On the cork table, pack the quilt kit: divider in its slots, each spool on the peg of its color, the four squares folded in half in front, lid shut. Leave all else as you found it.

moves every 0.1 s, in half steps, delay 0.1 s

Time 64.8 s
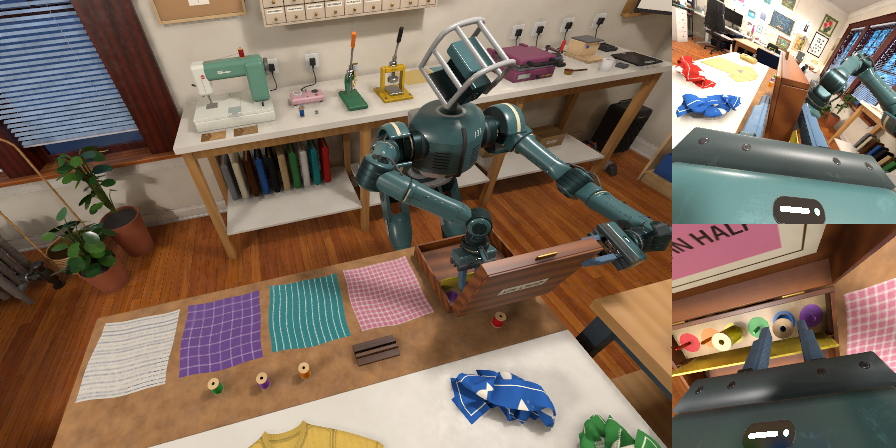C544 R584701390504598479403499477036e516626431 L636656377403500477477482596040e687670463

R466464505500500500504
R444476497
R427488490502500500503
R420496485
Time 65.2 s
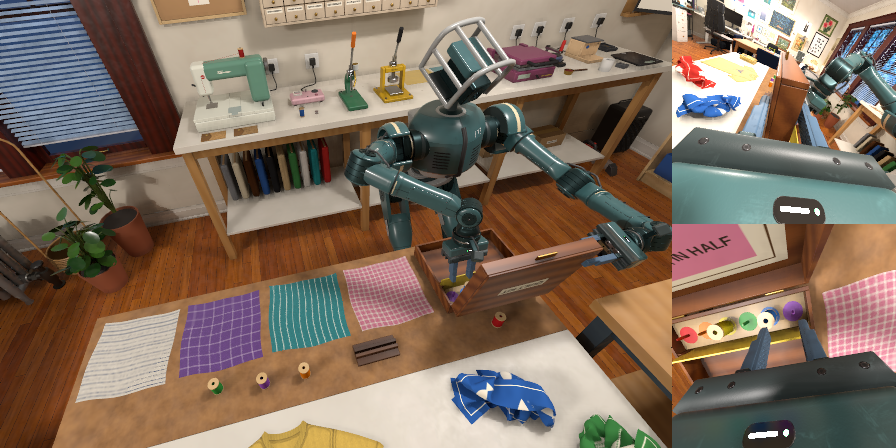C544 R575694390504598479403499477043e509623435 L636656377403500477477482596040e687670463

R420496485500498500503
R422496479e451508528
R425496470500500500500e464508522
R439496459
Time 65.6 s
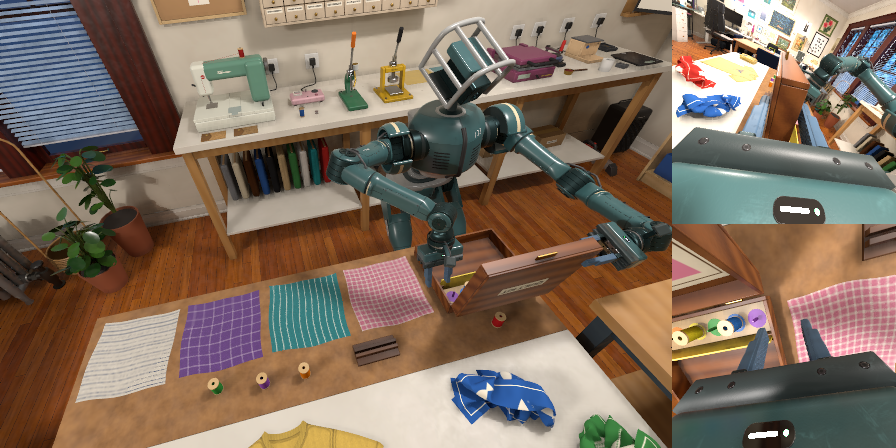C544 R557693386505598479403500477046e496626440 L636656377403500477477482596040e687670463

R450496453
R457498447
R462498444
R473498454
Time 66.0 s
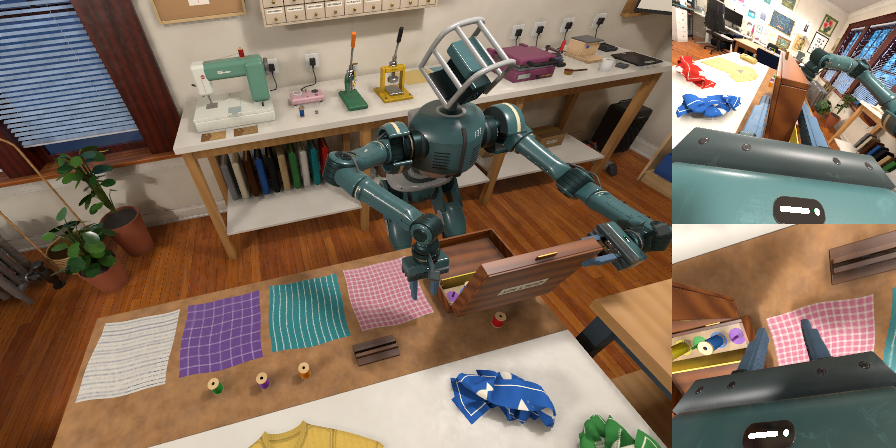C544 R546692375505598480403500477046e493628441 L636656377403500477477482596040e687670463

R481500467
R488500482
R497500495
hold
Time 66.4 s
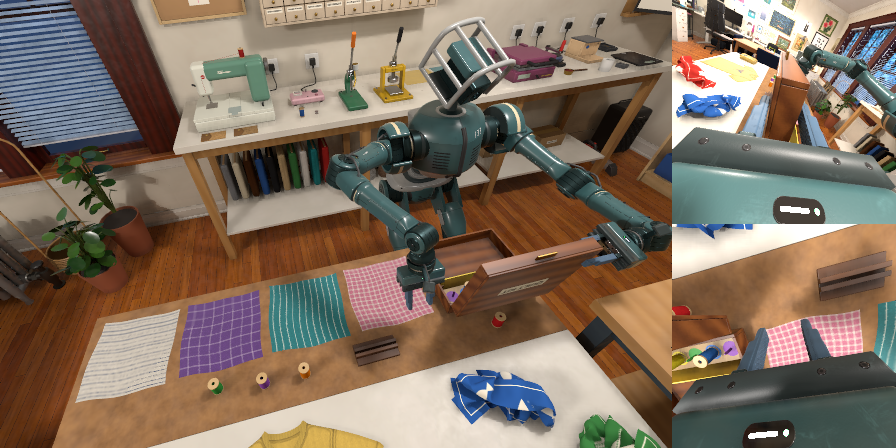C544 R543692369505598480403500477046e495630440 L636656377403500477477482596040e687670463

hold
L500498508493500497500
L498496521485500495500e524510518
L495494538478500494500e536520529
L490492551473500495500e540530537
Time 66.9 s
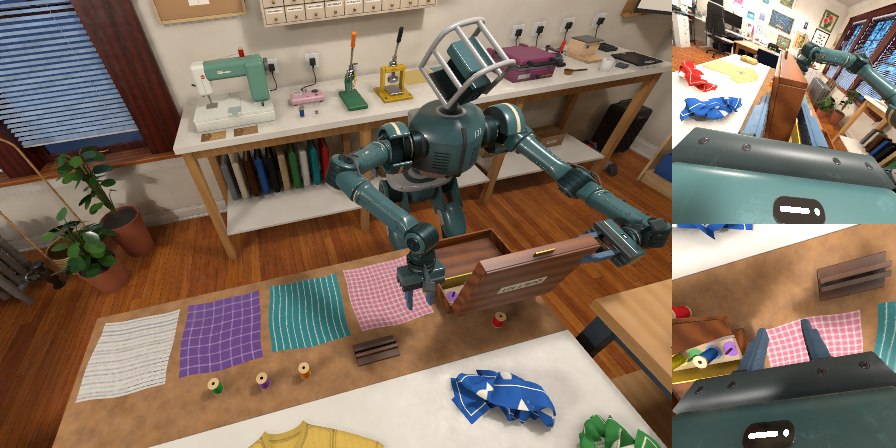C544 R543692369505598480403500477046e495630440 L635655380403501477477490597040e689671465

L489494555470500494500
L489498555468500494500
L489502555468502494500
L491506555470502494500
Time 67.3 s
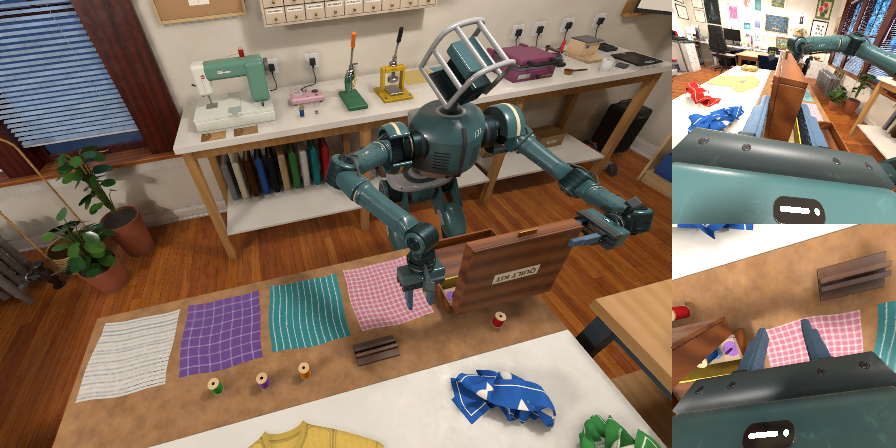C544 R543692369505598480403500477046e495630440 L632655392403501477477514596040e697678473

L490508553470500494500
L488512553470500492500e524522540
L488514553470502494500e522518538
L488518553468502494500
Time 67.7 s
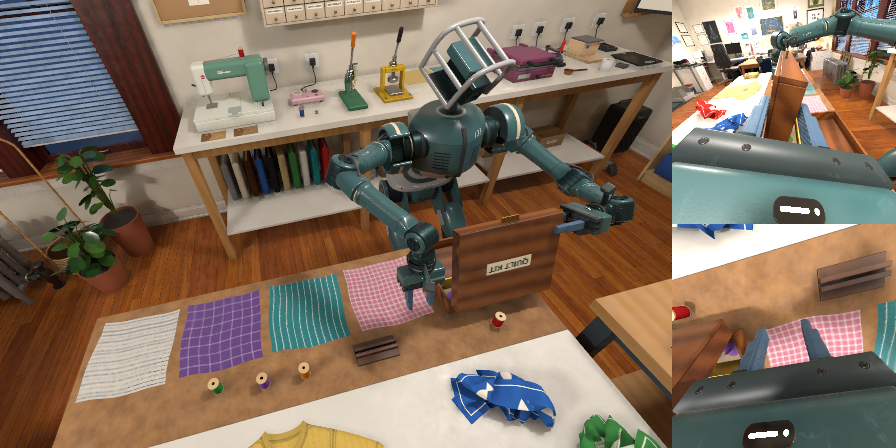C544 R543692369505598480403500477046e495630440 L630657404403501477479536591040e702684482

L489522549468500494500
L491524547470500494500
L491528547470500494500
L491530545470500494500
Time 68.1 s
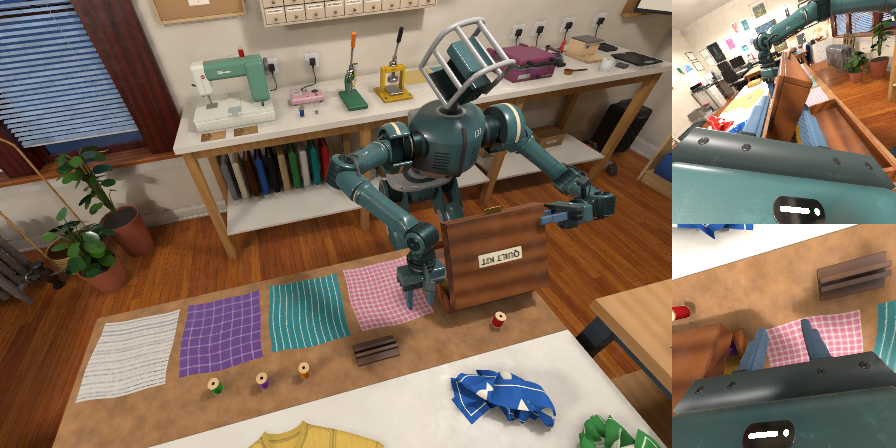C544 R543692369505598480403500477046e495630440 L627661415403501477481558580040e705690491

L491534545470502492500
L492536540470502494500
L492540540470500494500e502522542
L491542538470500494500
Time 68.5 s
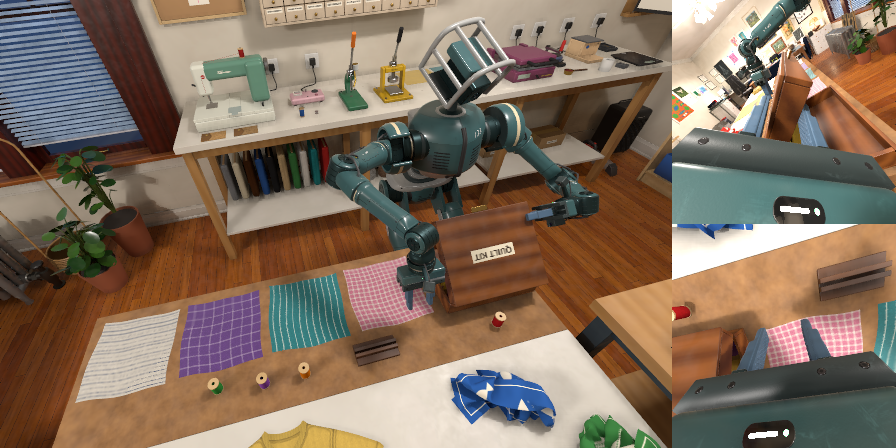C544 R543692369505598480403500477046e495630440 L625669425403501477485575564040e705696500

L493544536470500494500
L494544532470500494500
L493546528470500492500
L493548526470502494500
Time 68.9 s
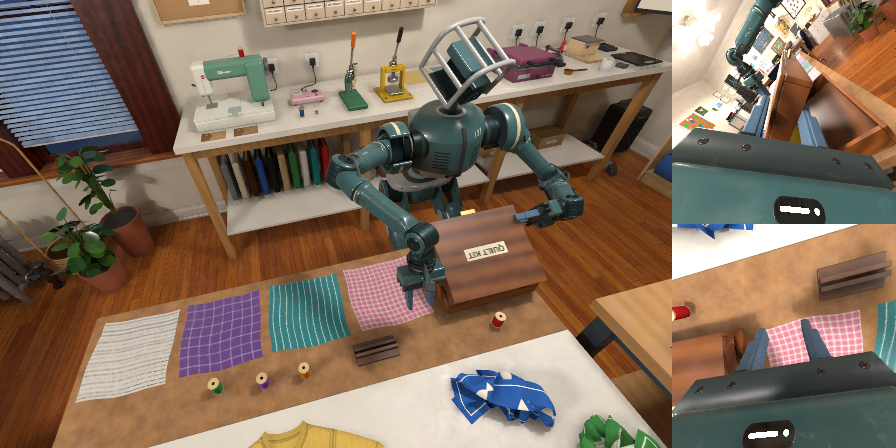C544 R543692369505598480403500477046e495630440 L623679433403501477490589545040e705701510

L494550524470502494500e489522535
L496552521470500494500
L497542517476500494500
L498528511485500495500
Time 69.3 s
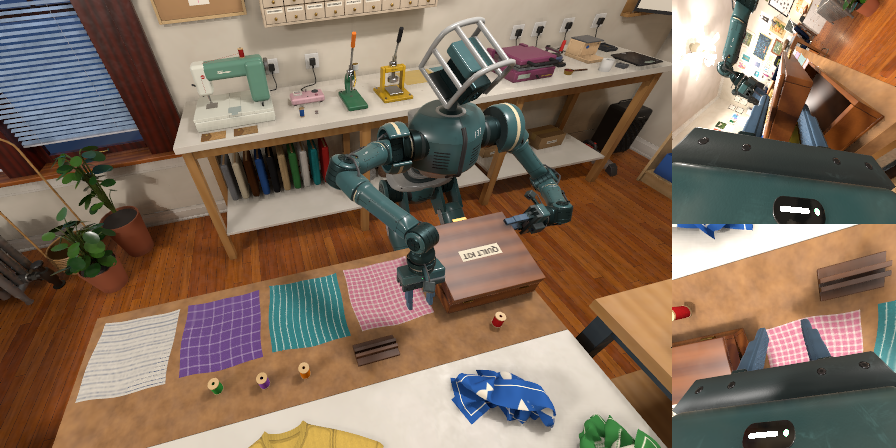C544 R543692369505598480403500477046e495630440 L622690438403501477495597524040e702707518

L499514506491500498500
L498504502
hold
hold
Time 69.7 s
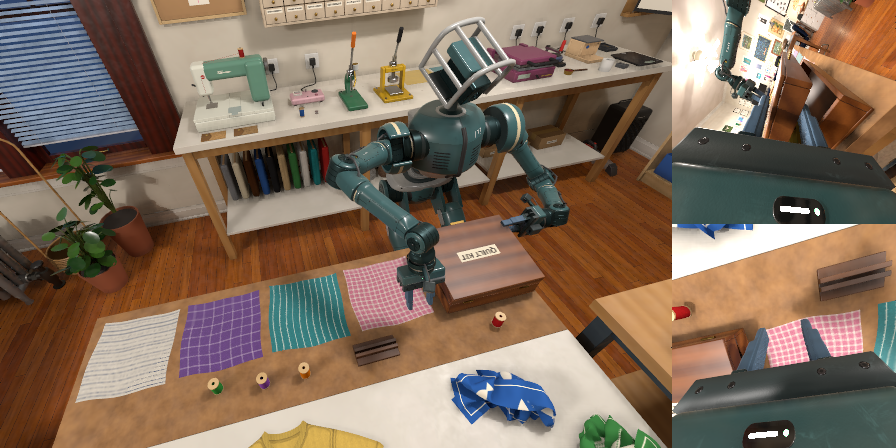C544 R543692369505598480403500477046e495630440 L622693439403501477496598518040e700708520

R516500497
R533502491
R551502488 L500500500
R562502486
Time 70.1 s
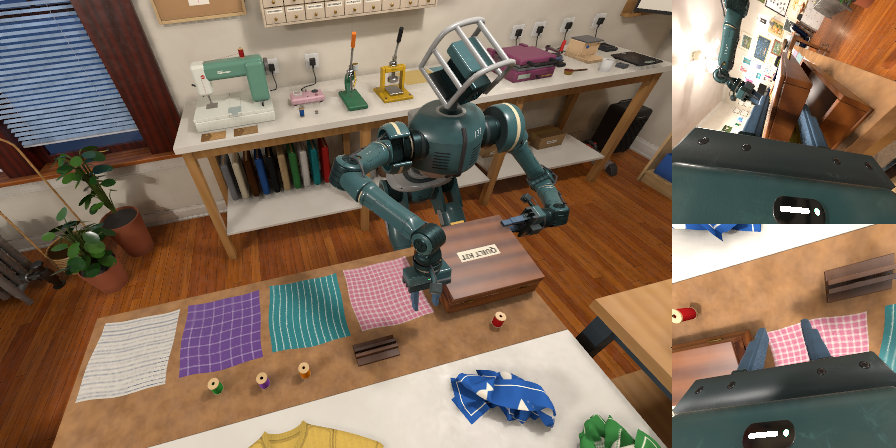C544 R548692368505598480403500477046e498629438 L622693439403501477497598518040e700708520

R568504484
R572504484e562494473
R571504488500500500500
R570506494
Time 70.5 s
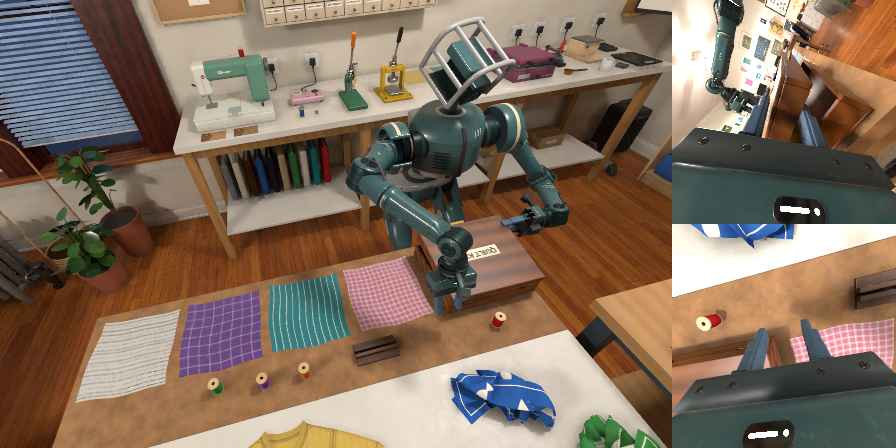C544 R563693364505598480403500477046e510629432 L622693439403501477496598518040e700708520

R566510501
R562510506
R561512510
R560512513
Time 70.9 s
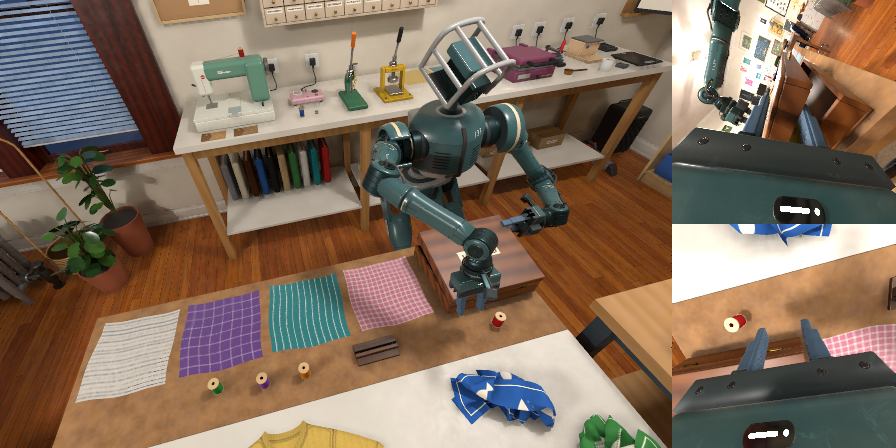C544 R577695365504598480403500477046e521629429 L622693439403501477496598518040e700708520

R562512512
R562512512
R562514512
R560512513
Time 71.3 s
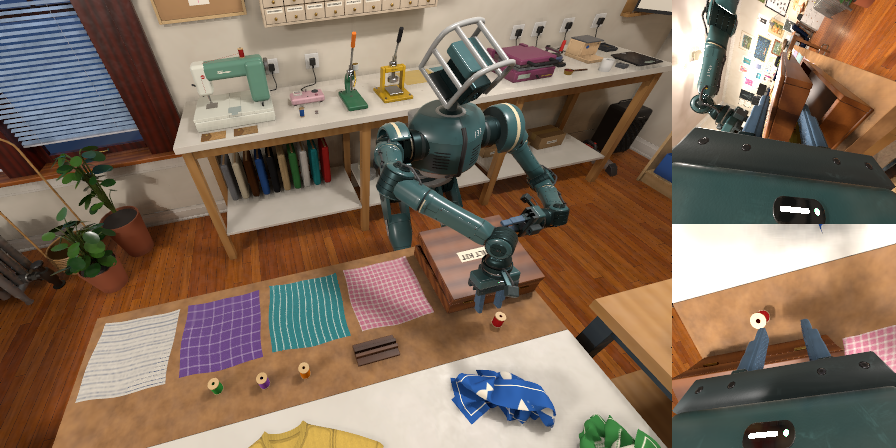C544 R591698368504598480403500477046e530631427 L622693439403501477496598518040e700708520

R549510509
R534506507
R515504503
R504500501
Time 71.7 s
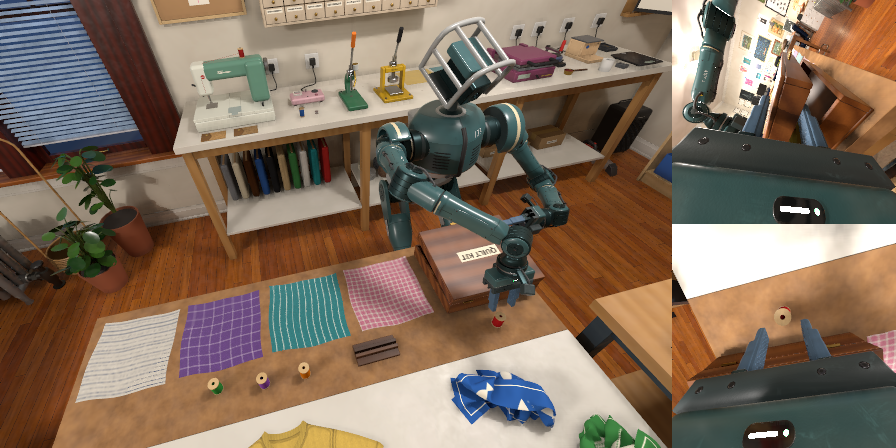C544 R600700370504598480403500477046e539632426 L622693439403501477496598518040e700708520

R500500500
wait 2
R500506498
R499514496500500500497
R501522494
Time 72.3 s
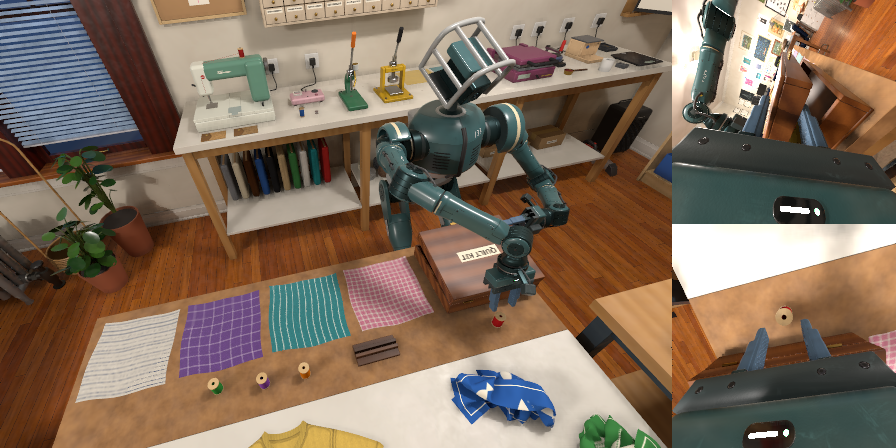C544 R600701370505598480403500477046e539633426 L622693439403501477496598518040e700708520

R503528493
R503530493
R501530494
R500530492
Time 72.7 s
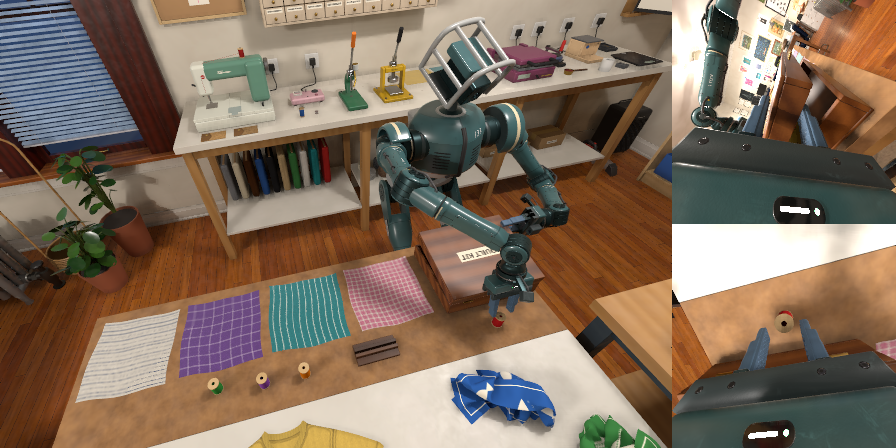C544 R601706368504598480403500477043e541636425 L622693439403501477496598518040e700708520

R502528491500500500497
R501524494
R501518496
hold
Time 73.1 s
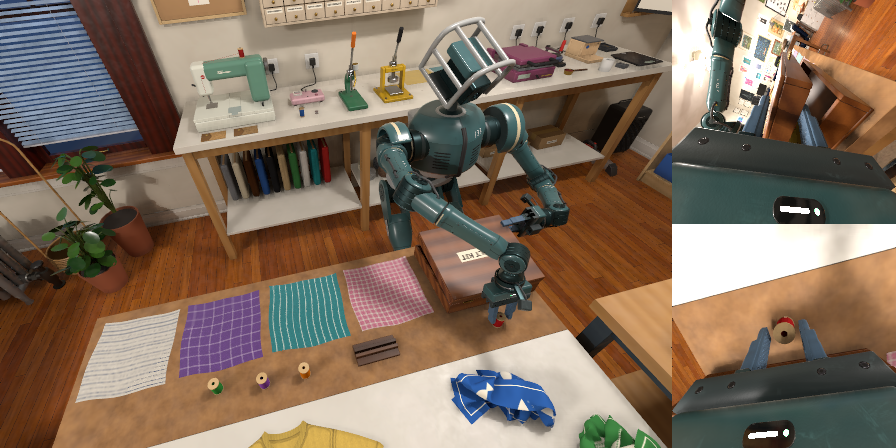C544 R601712367504598480403500477040e542640425 L622693439403501477496598518040e700708520

R500502500
hold
hold
R500500500500500500496
hold
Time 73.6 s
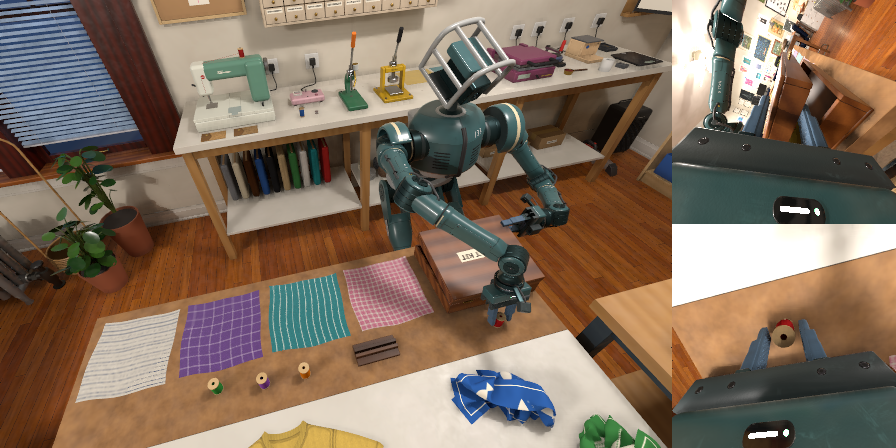C544 R601713367504598480403500477040e543641425 L622693439403501477496598518040e700708520

R500500500500500500496
hold
R500500500500500500496
hold
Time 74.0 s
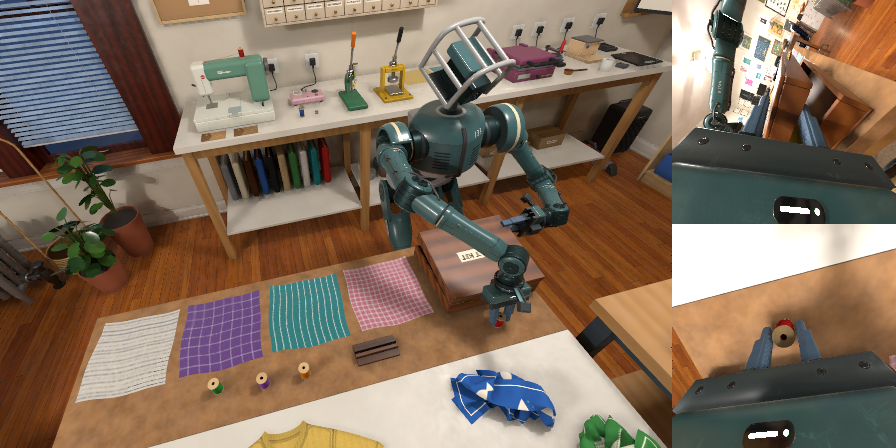C544 R601713366504598480403500477032e543641425 L622693439403501477496598518040e700708520

R500500500500500500496
hold
R500500500500500500496
R500500500500500500505
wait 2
R500490500
R498476500
R496464499
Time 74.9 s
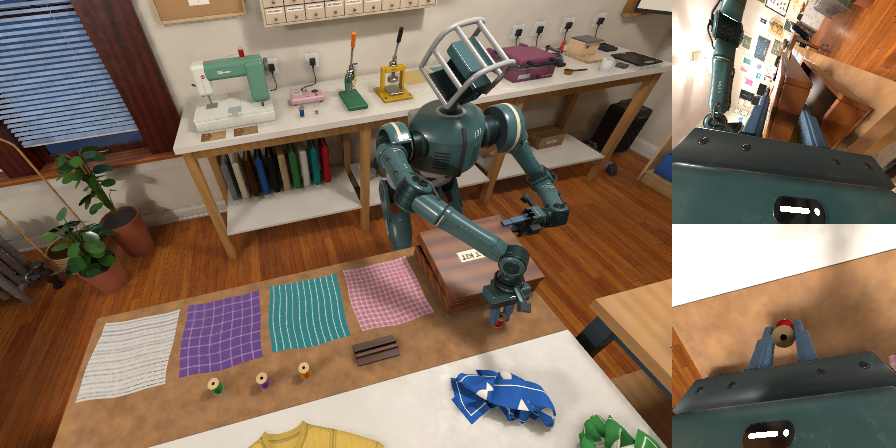C544 R601713366504598480403500477027e543640425 L622693439403501477496598518040e700708520

R489458496
R466458494e471470506
R440464494
R421472493
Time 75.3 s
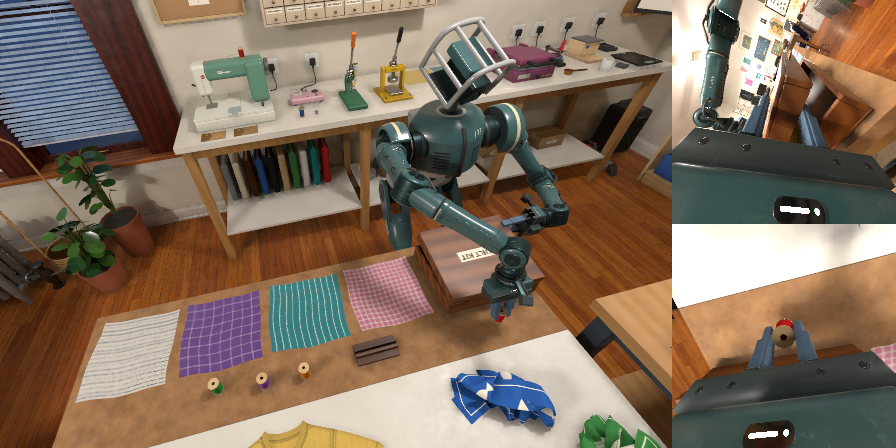C544 R598704366504598480403499477027e539635425 L622693439403501477496598518040e700708520

R415480492
R413482491
R413484493
R413484495
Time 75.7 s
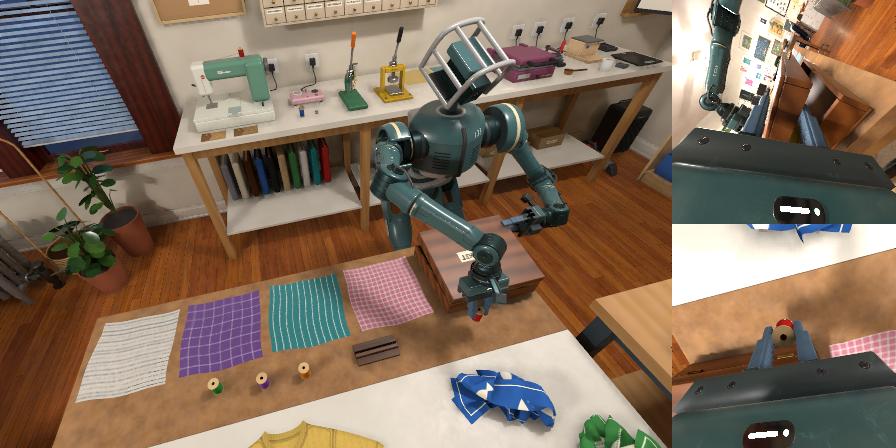C544 R579699364505598480403500477027e524632427 L622693439403501477496598518040e700708520

R416482498
R419484512
R426484527e433486532
R434486540e434482538
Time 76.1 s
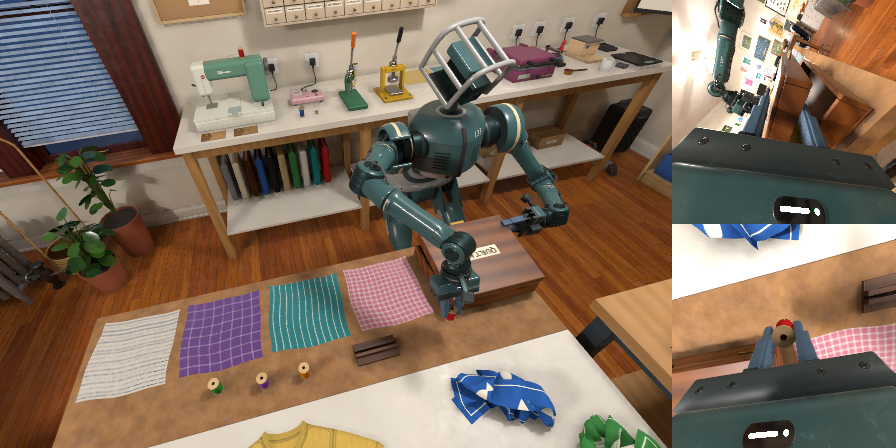C544 R561695364505598480403500477027e510630432 L622693439403501477497598518040e700708520

R444488548
R447490553
R451490553
R460490543
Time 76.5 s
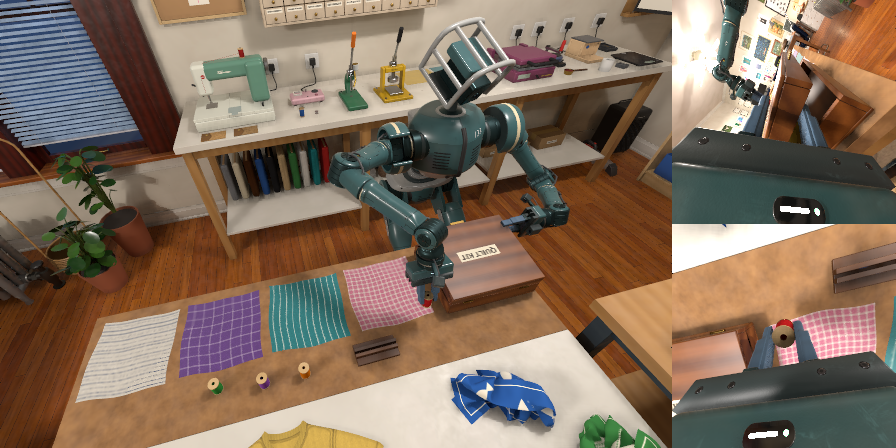C544 R548693374505598480403500477027e495628440 L622693439403501477497598518040e700708520

R473494530
R487498515
R495498505
hold
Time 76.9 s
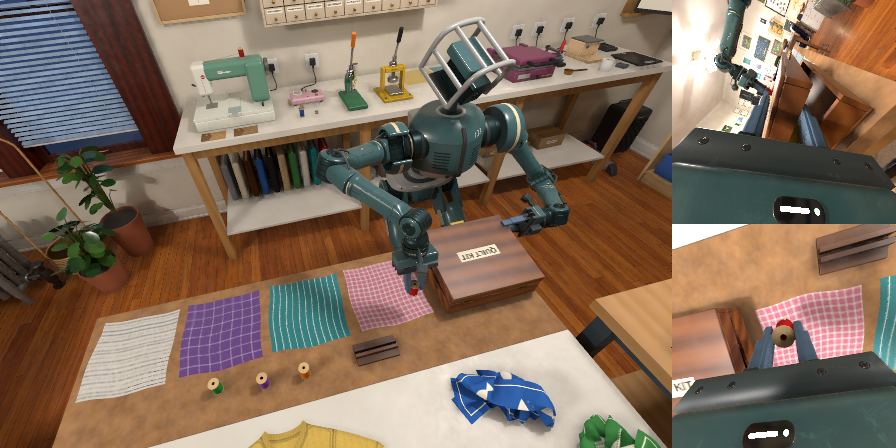C544 R541691381505598480403500477027e487629446 L622693439403501477497598518040e700708520

hold
L499486496506500501500
L498472492515500503500
L499460486522500506500
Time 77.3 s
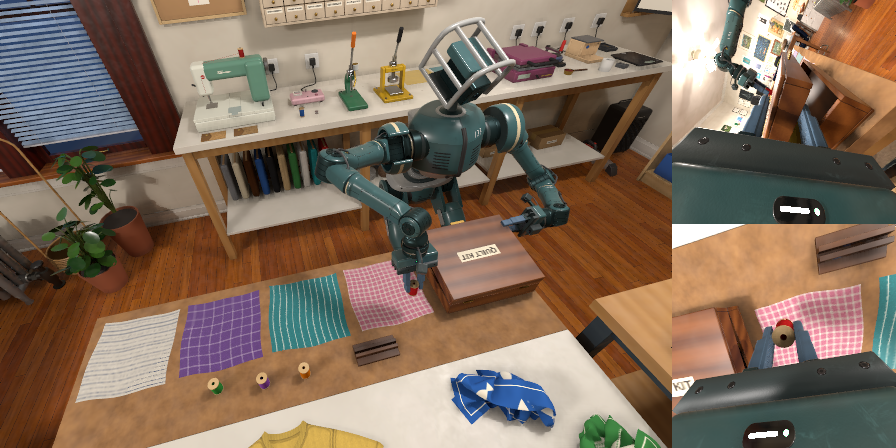C544 R541691381504598480403500477027e487629446 L622692438403501477496598520040e700708519

L502450481528500507500
L506448476530500506500e519472462
L505450473530500508500e516470460
L506450468530500508500
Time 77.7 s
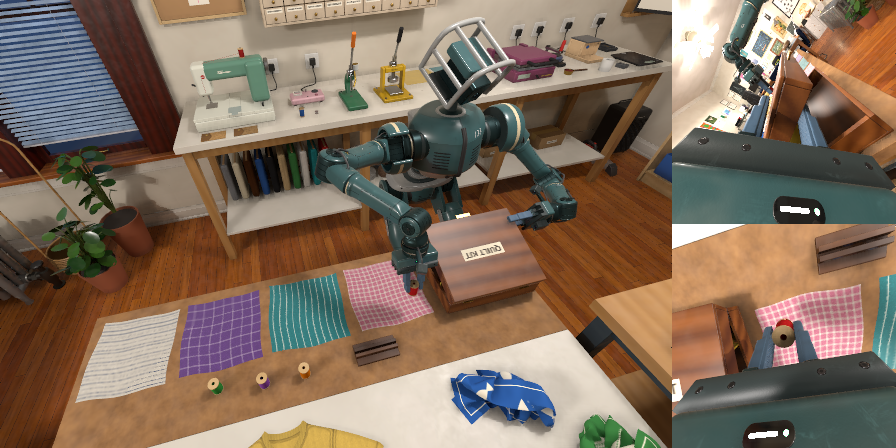C544 R541691381504598480403500477027e487629446 L622682435403501477492592539040e704704513

L508452468530500506500
L509454464530500506500
L509458464530500506500
L508460460532498506500
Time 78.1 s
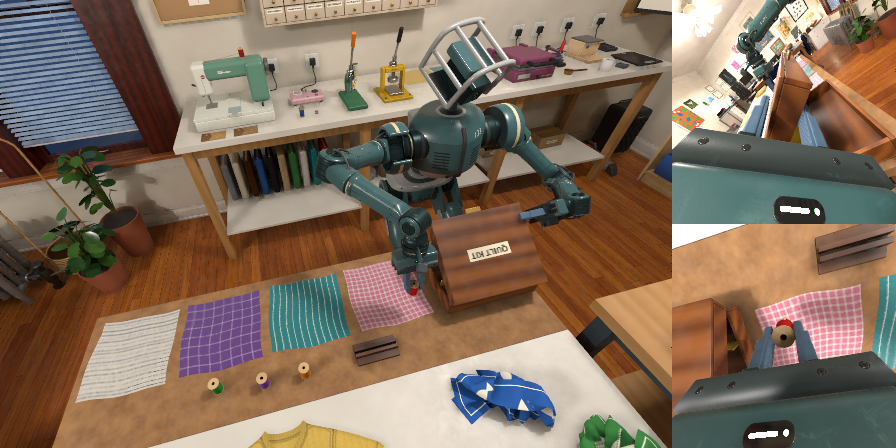C544 R541691381504598480403500477027e487629446 L624672427403501478487580559040e705698504

L508464460530498506500
L508466458530500508500
L509468453530500508500
L509470453530500506500e496468460
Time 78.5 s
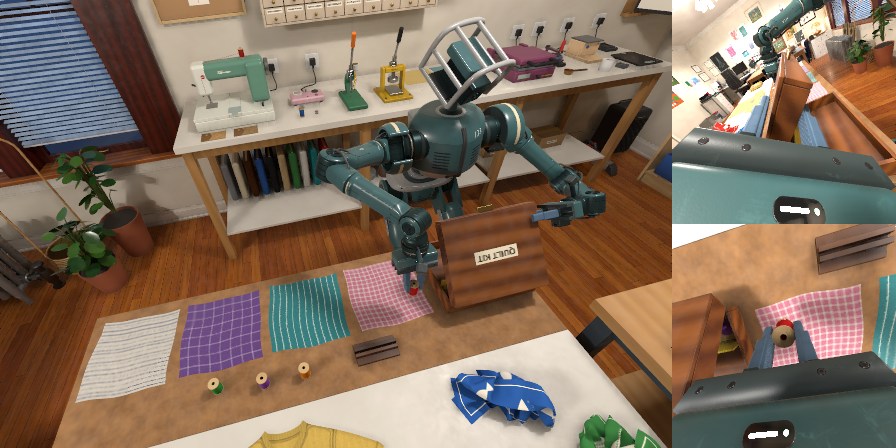C544 R541691381504598480403500477027e487629446 L626663418403501477483563576040e705692494

L511474451530500506500
L511478451530500506500
L510482449532500506500
L512484447532498506500
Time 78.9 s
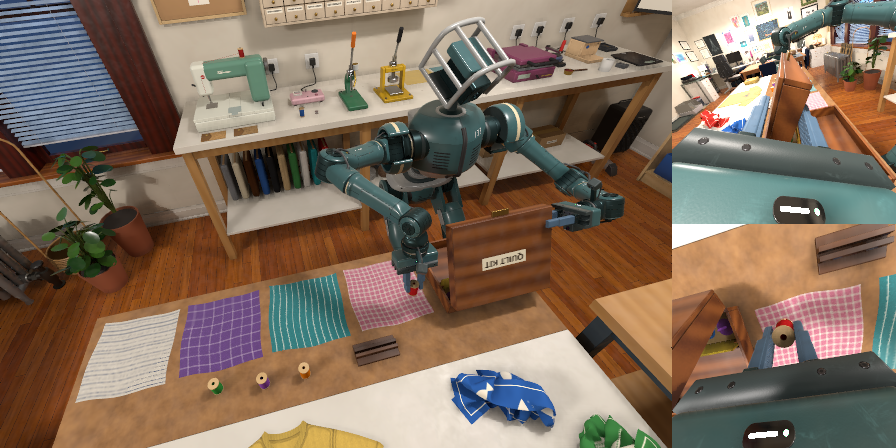C544 R541691381504598480403500477027e487629446 L628658408402501478480543588040e703686485

L512486447530498506500
L512490447530500506500
L512494447530500506500
L511498445530498506500e478468464
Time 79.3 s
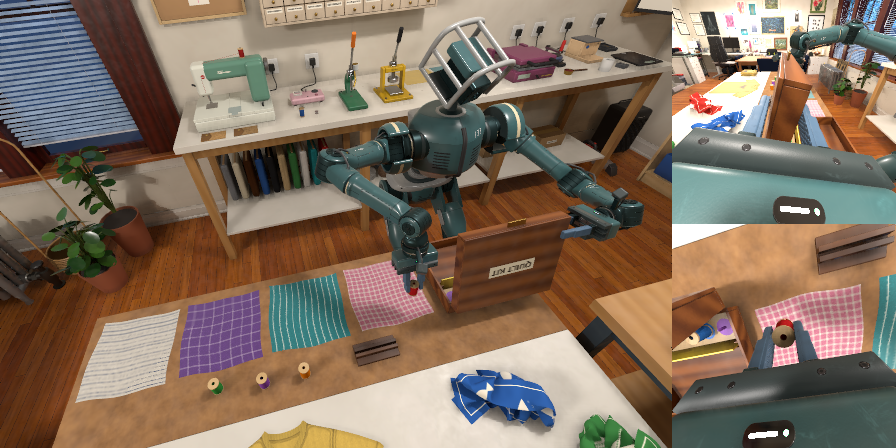C544 R541691381504598480403500477027e487629446 L631654396403501478478520596040e699680476

L511500445530498506500
L510504447530500506500
L510508449530500506500
L508508458524500506500
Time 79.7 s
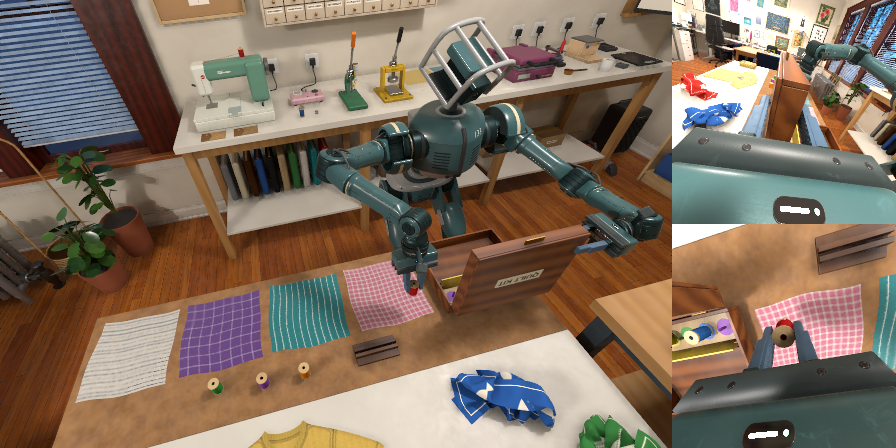C544 R541691381504598480403500477027e487629446 L634654384403501478478496597040e692673468

L506506470517500503500
L503502485508498500500
hold
hold
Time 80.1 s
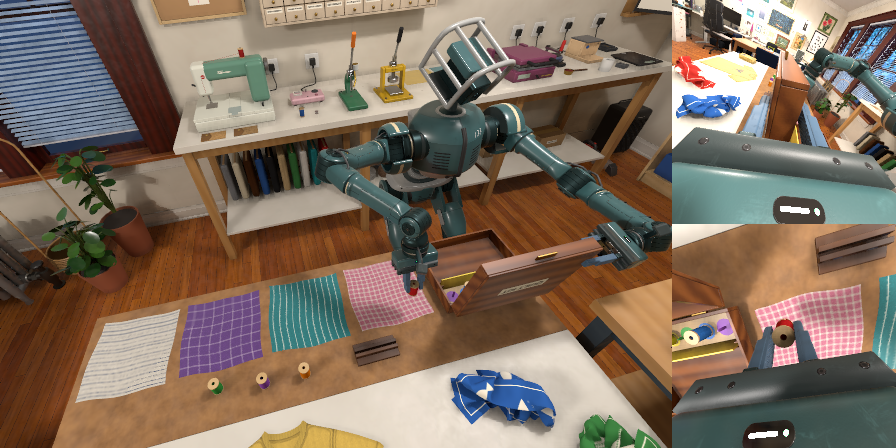C544 R541691381504598480403500477027e487629446 L635656377403501478478483596040e686669462

R515500505 L511502502500500500503
R535500511 L521502504500500500506
R555500518498500500500 L534500507
R567500521 L543500510500500500504
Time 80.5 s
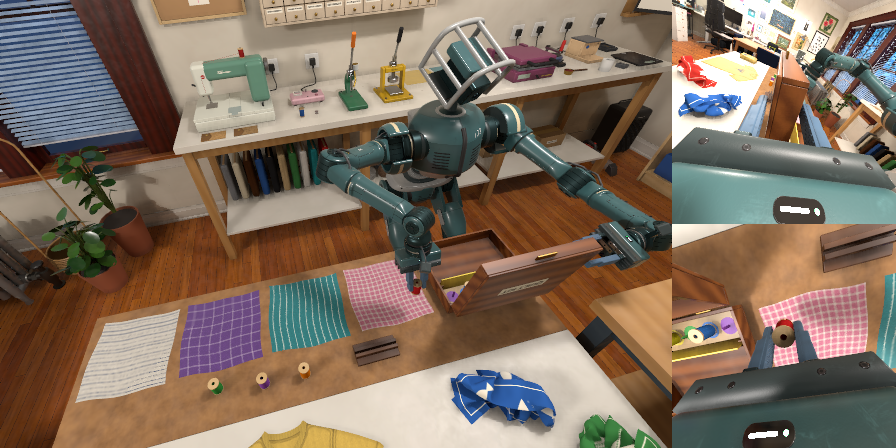C544 R545691382504598480403500477027e488628445 L638656377403501477477483596046e687669463

R572500522e538480478 L544502514
R572500522 L542502518
R570498523 L542506528502502487500
R571500520 L547510540503502475503e549482529
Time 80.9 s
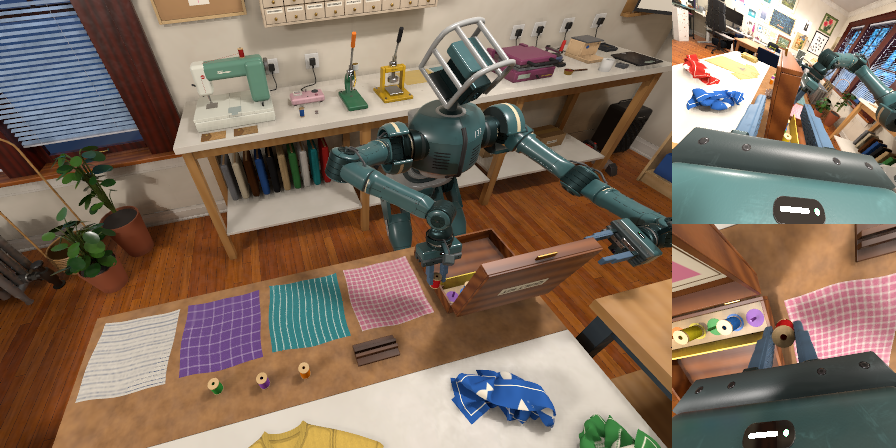C544 R560691387504598479403499477027e496624441 L647656380403501477477483596050e691669466

R571500518 L549512549504504469500e554476538
R571500517 L547514554506504466500
R571500517 L548516556505504464500
R569500517 L548514556505504464500
